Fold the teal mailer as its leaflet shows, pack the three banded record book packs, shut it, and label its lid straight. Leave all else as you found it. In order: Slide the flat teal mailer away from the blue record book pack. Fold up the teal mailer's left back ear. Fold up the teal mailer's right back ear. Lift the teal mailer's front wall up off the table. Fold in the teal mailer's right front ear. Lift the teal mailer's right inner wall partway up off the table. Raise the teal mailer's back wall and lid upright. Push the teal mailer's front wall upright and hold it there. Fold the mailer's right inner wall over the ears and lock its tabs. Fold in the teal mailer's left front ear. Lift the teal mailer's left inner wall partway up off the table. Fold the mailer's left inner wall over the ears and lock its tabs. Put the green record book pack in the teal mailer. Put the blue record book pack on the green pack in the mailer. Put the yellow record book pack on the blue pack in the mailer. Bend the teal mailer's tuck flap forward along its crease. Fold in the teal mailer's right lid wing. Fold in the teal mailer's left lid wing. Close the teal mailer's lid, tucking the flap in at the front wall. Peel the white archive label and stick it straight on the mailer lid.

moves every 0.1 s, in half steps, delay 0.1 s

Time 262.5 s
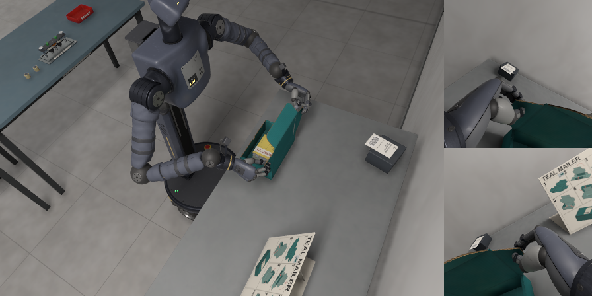C555 R518768409578542546550500414000t516543622i522554624m507556624r490543556l478542551e391774410 L561768475492542410400500509004t515463624i524443625m506444626r490460566l478461560e513760596

Lt501494498i499503499m500504498
Lt502481492i498507496m499511494r500500498l501500498
Lt504470486i496512494m499516492r500500497
Lt505468483i496514493m499518490r500500497l501500497
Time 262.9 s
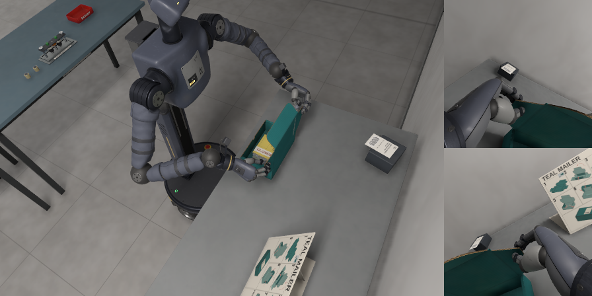C555 R518768409578542546550500414000t516543622i522554624m508556624r490543556l478542551e391774410 L561768475492542410400500509000t515461624i524448625m506445625r490460566l478461559e513760596

Lt505469484r500500497
Lr500500497l501500498
Lr500500497l501499498
Li500515493r500500497l500500498
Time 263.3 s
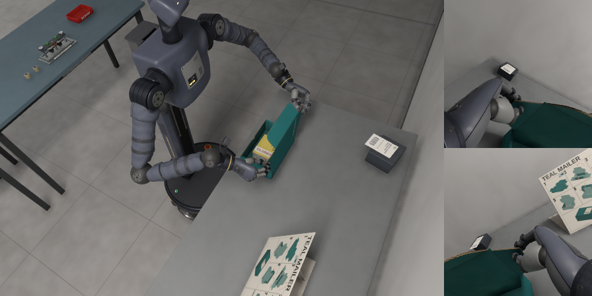C555 R518768409578542546551500414000t516543622i522554624m508556624r490543556l478542551e391774410 L561768475492542410400500509000t513459623i520448624m504446625r490460562l479461556e513760595

Rt505520491i498490496 Ll500500498
R499500502500506500500t505524488i498487495m498485492 L497502501500492500500i498513493r500499497l500500498e491510496
R496500507500522500500t506525487i498487494m497484491 L490502502500478500500t505469484i494511495l500499498e465542481
R494500513500534500500t505527486i498485493 L482502505500468500500
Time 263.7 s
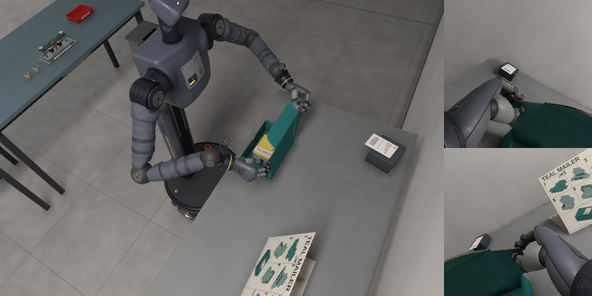C555 R518769409579542545549500413000t516543622i522554624m509556624r490543556l478542551e391775411 L561768475494542410400500507000t514460623i527450624m504446625r490460559l479460553e513760595

R496500513500536500500 L482502505500462500500
R496500513500536500500t505527486e533542605 L482502505500460500500i495513494r500499499l500499499
R495500515500538500500m495483491e533534601 L479504501499462502500
R491502522500538500500e526524588 L473504500499462502500
